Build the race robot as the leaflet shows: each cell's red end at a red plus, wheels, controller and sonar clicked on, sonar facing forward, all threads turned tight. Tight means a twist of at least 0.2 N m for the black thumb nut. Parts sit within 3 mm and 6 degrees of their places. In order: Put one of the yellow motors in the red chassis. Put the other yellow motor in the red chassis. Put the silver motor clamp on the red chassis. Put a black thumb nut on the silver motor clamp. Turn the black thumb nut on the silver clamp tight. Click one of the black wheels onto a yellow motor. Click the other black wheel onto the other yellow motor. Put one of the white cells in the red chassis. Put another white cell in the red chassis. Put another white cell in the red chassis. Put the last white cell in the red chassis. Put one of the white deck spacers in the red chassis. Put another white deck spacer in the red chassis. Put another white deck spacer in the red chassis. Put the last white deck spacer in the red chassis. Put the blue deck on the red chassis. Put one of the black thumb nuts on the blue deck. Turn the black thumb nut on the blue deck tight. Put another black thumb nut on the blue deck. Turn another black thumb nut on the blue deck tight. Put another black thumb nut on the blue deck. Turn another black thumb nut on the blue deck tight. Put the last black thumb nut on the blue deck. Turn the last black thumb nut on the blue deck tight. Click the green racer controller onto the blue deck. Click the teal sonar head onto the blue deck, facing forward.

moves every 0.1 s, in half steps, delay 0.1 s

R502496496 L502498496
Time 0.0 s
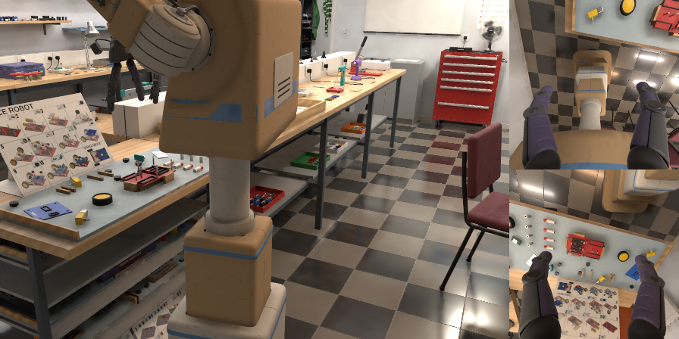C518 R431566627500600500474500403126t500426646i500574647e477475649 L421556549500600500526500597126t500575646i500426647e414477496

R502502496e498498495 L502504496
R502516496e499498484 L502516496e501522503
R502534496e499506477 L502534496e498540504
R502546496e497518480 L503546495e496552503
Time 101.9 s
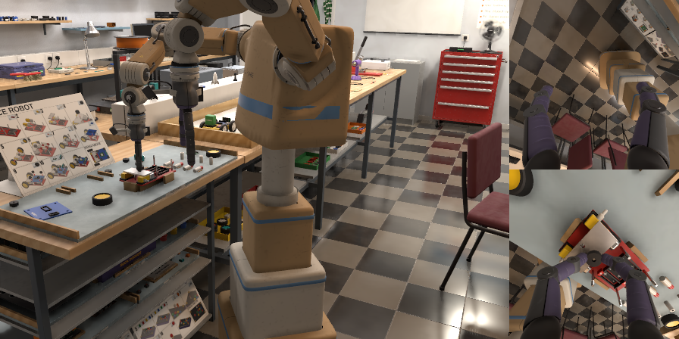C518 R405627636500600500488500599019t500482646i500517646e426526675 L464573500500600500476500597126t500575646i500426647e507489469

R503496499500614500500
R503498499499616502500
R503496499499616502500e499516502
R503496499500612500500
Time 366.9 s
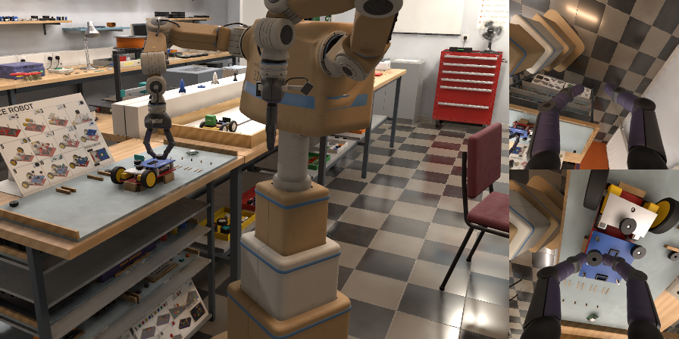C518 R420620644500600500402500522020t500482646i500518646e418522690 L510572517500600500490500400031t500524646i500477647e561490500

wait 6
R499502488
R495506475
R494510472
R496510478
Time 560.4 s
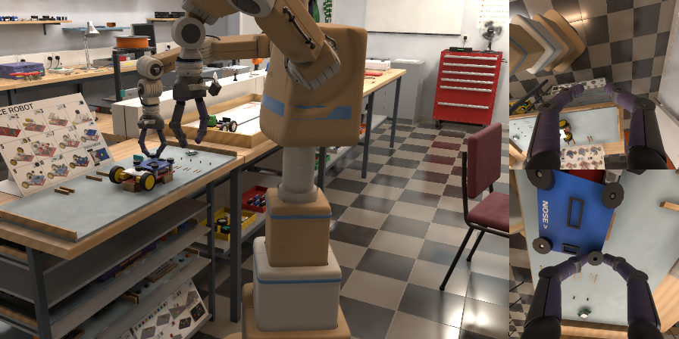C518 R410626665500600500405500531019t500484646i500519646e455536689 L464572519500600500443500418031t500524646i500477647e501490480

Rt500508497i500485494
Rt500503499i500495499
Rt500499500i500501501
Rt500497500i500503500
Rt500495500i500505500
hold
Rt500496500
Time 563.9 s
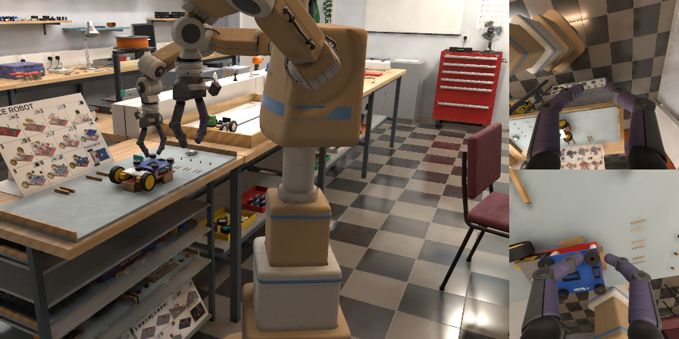C518 R410624666500600500559500580032t500476646i500524647e454527687 L464572519500600500443500418031t500524646i500477647e501490480

R503496499499386502500e499506497
R503498504500388500500
R504500502500386500500
R504498502499392502500
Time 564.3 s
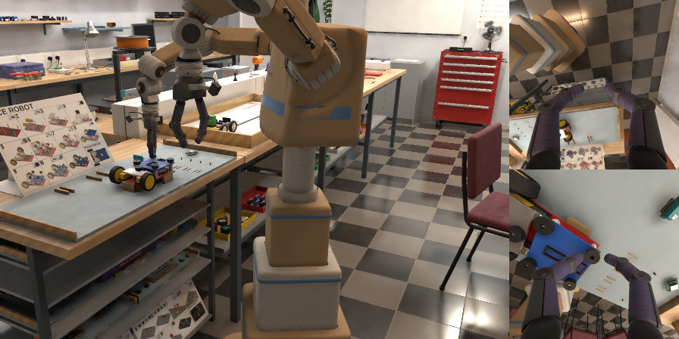C518 R410624666500600500484500599032t500476646i500524647e454527686 L464572519500600500443500418031t500524646i500477647e501490480

R504500500499430502500
R504506502
R502506501500496500500
hold
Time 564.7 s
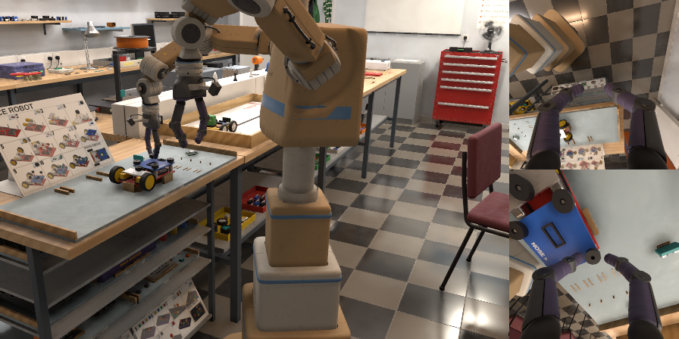C518 R410625666500600499446500584032t500476646i500524647e454525685 L464572519500600500443500418031t500524646i500477647e501490480

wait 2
Rt500504500i500495500
hold
Rt500504500i500495500
Rt500499500i500495500
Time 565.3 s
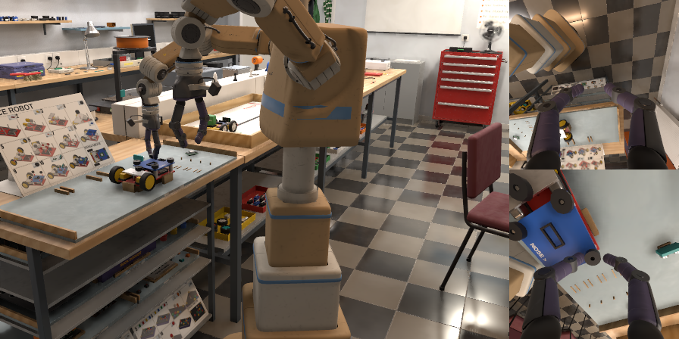C518 R410625666500600499446500584026t500478646i500521647e454525685 L464572519500600500443500418031t500524646i500477647e501490480

Rt500499500i500495500
Ri500495500
Ri500499500
Rt500505498i500493497
Rt500511497i500486494
Rt500514495i500481491
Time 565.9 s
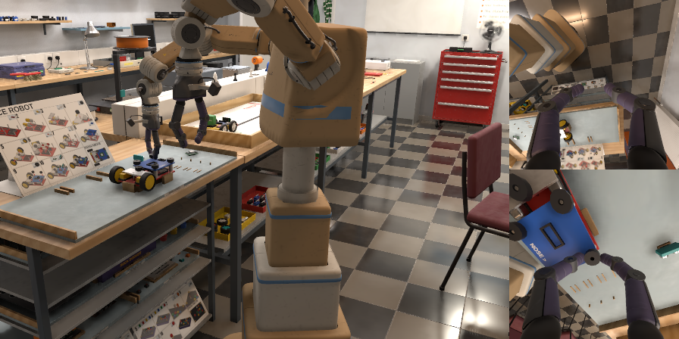C518 R410626666500600499446500584020t500478646i500515646e454525685 L464572519500600500443500418031t500524646i500477647e501490480

R504496500500524500500i500482492
R504496500500566500500t500512496i500481492
R504496502500598500500
R504496502500612500500
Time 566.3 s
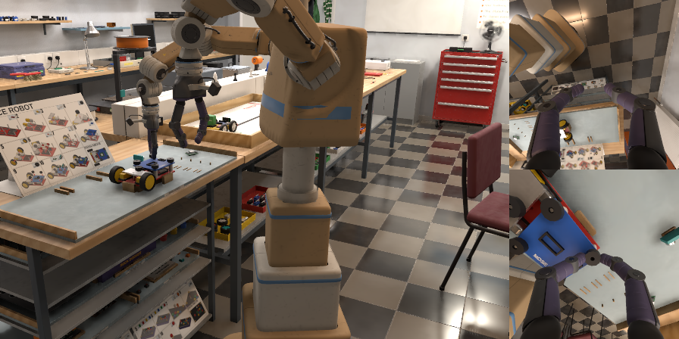C518 R410626666500600500472500596018t500480645i500515646e454526686 L464572519500600500443500418031t500524646i500477647e501490480

R502496501500614500500
R502496501500614500500
R502496501500614500500
R504496502500612500500
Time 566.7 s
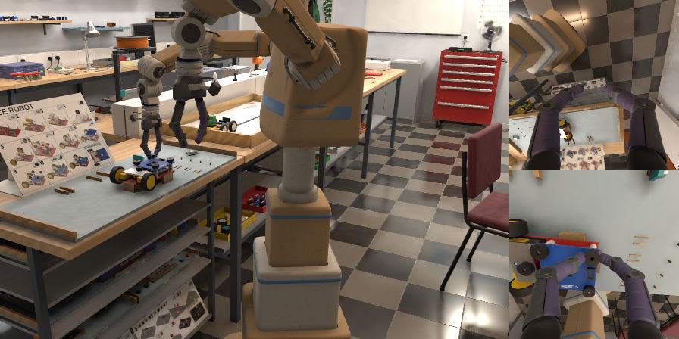C518 R410626666500600499550501587018t500480646i500514646e454531688 L464572519500600500443500418031t500524646i500477647e501490480

R504496502501612498500
R503496504501614498500
R503496504500614500500e498506495
R504496505500612500500
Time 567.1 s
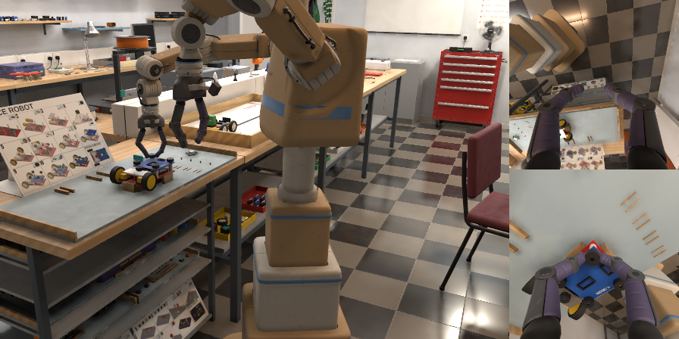C518 R410626665500600499597500525018t500480646i500514646e454535688 L464572519500600500443500418031t500524646i500477647e501490480

R503496506500612500500e497500496
R503496506501612498500
R503496506501616498500e498500490
R505496507500614500500e497496494
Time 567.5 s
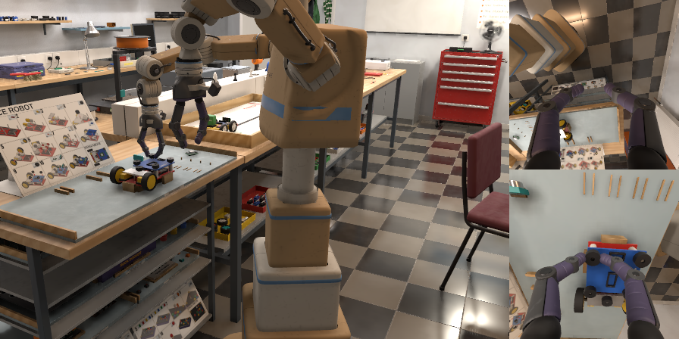C518 R409625665500600499586500448018t500480646i500515646e454535688 L464572518500600500443500418031t500524646i500477647e501490480

R505496507500614500500e499496497
R507498508501612498500e499502493
R507498508501614498500e497502492
R507496508501612498500e499502493
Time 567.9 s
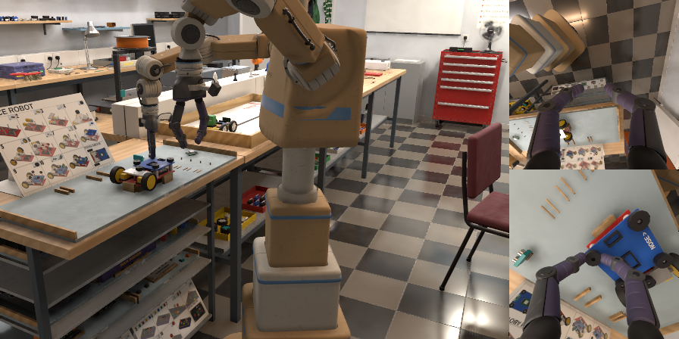C518 R409626665499600499522499403018t500481645i500516647e454535688 L464572519500600500443500418031t500524646i500477647e501490480

R510496507501614498500e499500493
R510498507501612498500e499500493
R508498506501612498500e500500491
R506498505500612500500e498504495
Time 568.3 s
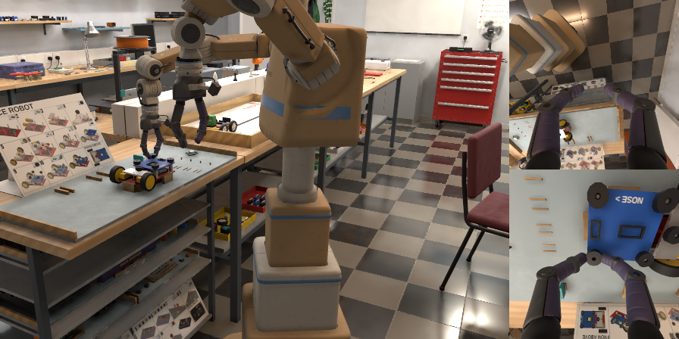C518 R409626665499600500445499416018t500482645i500517647e454535688 L464572519500600500443500418031t500524646i500477647e501490480

R506496505500612500500e498500495
R506496505500612500500e498500495
R506496505501614498500e498506490
R507496504499612497500e499512493
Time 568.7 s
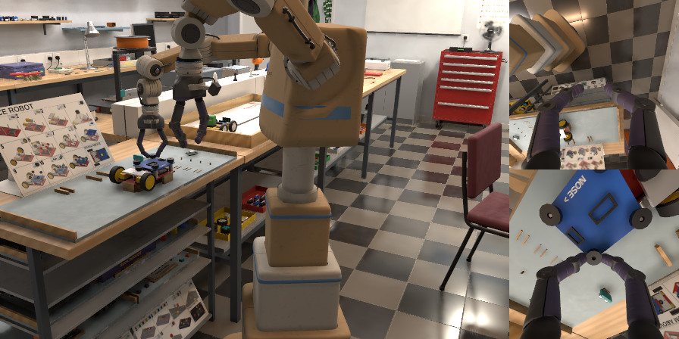C518 R409625665499600500402499481018t500482645i500517647e454535688 L464572519500600500443500418031t500524646i500477647e501490480

R505496503500588500500e497512492
R505496503500546500500
hold
hold
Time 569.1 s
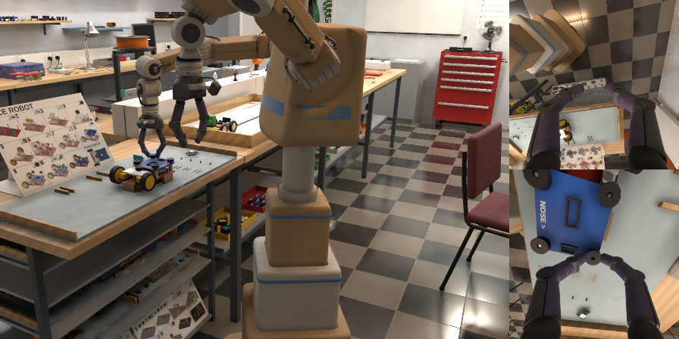C518 R409626666500600500405500531018t500481646i500516647e455537688 L464572519500600500443500418031t500524646i500477647e501490480

hold
Rt500505498i500489496
Rt500501500i500499500
Rt500498500i500502500
Rt500496500i500504500
R505498503500500500500t500494500i500508500
Rt500496500i500508499
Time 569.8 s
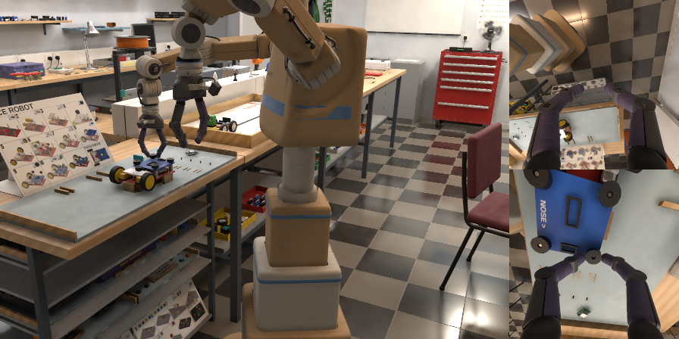C518 R410625666500600500405500531025t500478646i500519647e455537688 L464572519500600500443500418031t500524646i500477647e501490480

Rt500499500i500505499
Ri500501499
R503494499i500499500
R503488499
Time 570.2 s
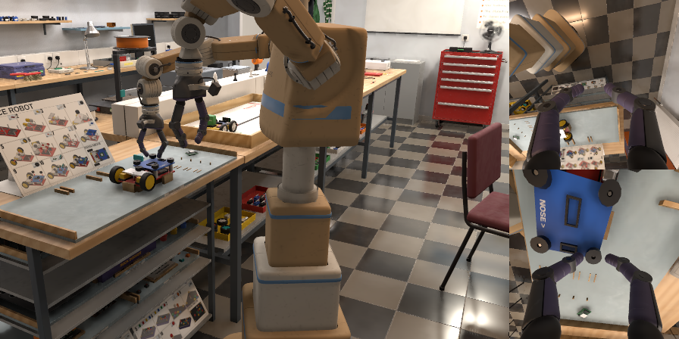C518 R410626666500600500405500531033t500475646i500525646e455537688 L464572519500600500443500418031t500524646i500477647e501490480

R503486499500476500500e496484491
R503492499500434500500e495476488
R504496502500400500500
R504496502500386500500
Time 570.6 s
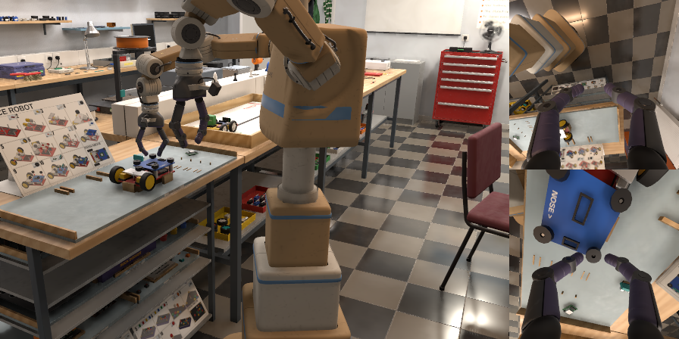C518 R409624666500600500400500502032t500475646i500524646e454534688 L464572519500600500443500418031t500524646i500477647e501490480

R504496502499386502500
R503496499499388502500
R504498500500388500500
R504498502500388500500
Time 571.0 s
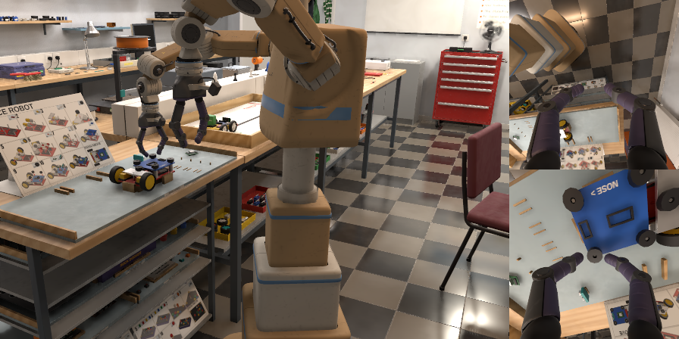C518 R409624666500600500429499430032t500475646i500524646e454530688 L464572519500600500443500418031t500524646i500477647e501490480

R504498502500386500500
R504496500500386500500e496498491
R504496500499386502500
R504498502499388502500e499504497
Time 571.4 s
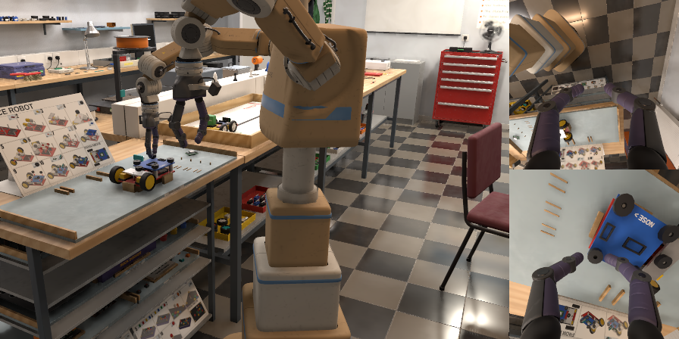C518 R410624666500600500502500400032t500475646i500524646e454527686 L464572519500600500443500418031t500524646i500477647e501490480

R504498502502388501500e497506492
R502498501502388501500
R502498501500386500500e498504490
R504496502500388500500e498506495
